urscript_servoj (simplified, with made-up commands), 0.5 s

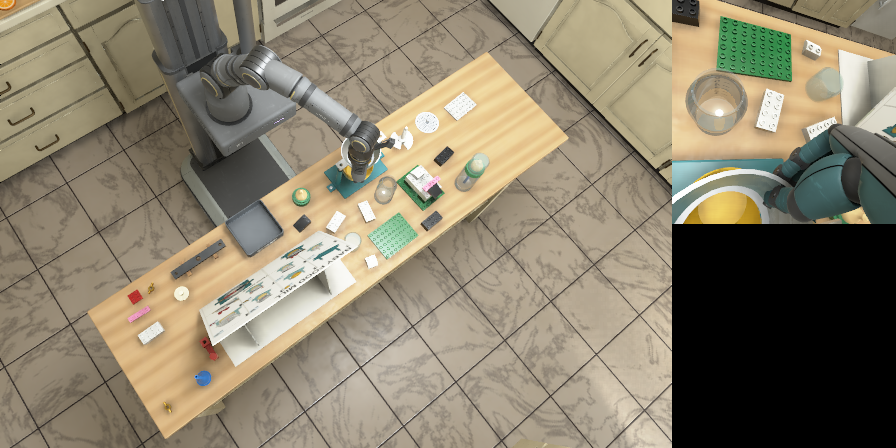R joints -12 33 11 72 -11 75 68, 508 175 127, -40 36 -84, 60 -59 -54, 0, tips 13 36 104, 18 44 105, 7 45 105. Torso joints 526. Base. Camera 924 -331 1500, -22 24 -95, 59 80 7
servoj([-0.2120, 0.5798, 0.1938, 1.2522, -0.1888, 1.3104, 1.1838])
rq_move(255)
set_thumb([0.013, 0.036, 0.104])
set_index([0.018, 0.044, 0.105])
set_middle([0.007, 0.045, 0.105])
set_torso([0.526])
set_base([0.000, 0.000, 0.0000])

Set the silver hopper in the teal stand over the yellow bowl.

servoj([-0.2225, 0.5975, 0.1874, 1.2517, -0.2044, 1.3115, 1.1873])
rq_move(254)
set_thumb([0.019, 0.068, 0.085])
set_index([0.016, 0.024, 0.093])
set_middle([0.004, 0.033, 0.099])
